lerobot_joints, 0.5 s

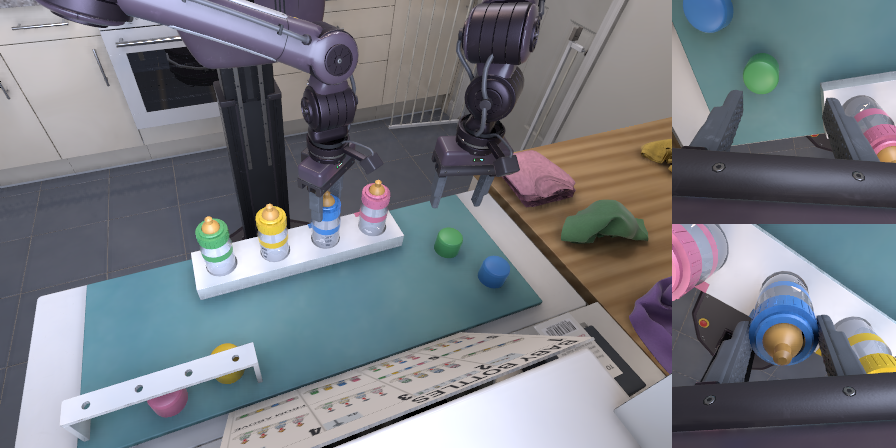R joints 103 2 -113 97 -66 10 -32, 400 48 141, 0 0 -100, 60 -80 0, 53. L joints 113 46 -123 99 -72 13 -55, 499 257 184, 0 0 -100, -26 -97 0, 66. Torso joints 774. Base. Camera 905 -138 670, -63 26 -73, 35 94 3
{"right_j1.pos": 103.4, "right_j2.pos": 1.9, "right_j3.pos": -113.2, "right_j4.pos": 97.4, "right_j5.pos": -65.8, "right_j6.pos": 10.4, "right_j7.pos": -32.2, "right_grip.pos": 48, "left_j1.pos": 112.7, "left_j2.pos": 45.8, "left_j3.pos": -122.7, "left_j4.pos": 98.5, "left_j5.pos": -71.7, "left_j6.pos": 13.0, "left_j7.pos": -54.5, "left_grip.pos": 60, "t1.pos": 773.7, "forward.pos": 0.0, "left.pos": 0.0, "turn_left.pos": 0.0}

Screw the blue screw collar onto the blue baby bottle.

{"right_j1.pos": 99.4, "right_j2.pos": 3.3, "right_j3.pos": -109.7, "right_j4.pos": 96.6, "right_j5.pos": -69.9, "right_j6.pos": 7.0, "right_j7.pos": 28.4, "right_grip.pos": 39, "left_j1.pos": 112.8, "left_j2.pos": 45.8, "left_j3.pos": -122.6, "left_j4.pos": 98.5, "left_j5.pos": -71.9, "left_j6.pos": 13.2, "left_j7.pos": -54.6, "left_grip.pos": 60, "t1.pos": 772.0, "forward.pos": 0.0, "left.pos": 0.0, "turn_left.pos": 0.0}
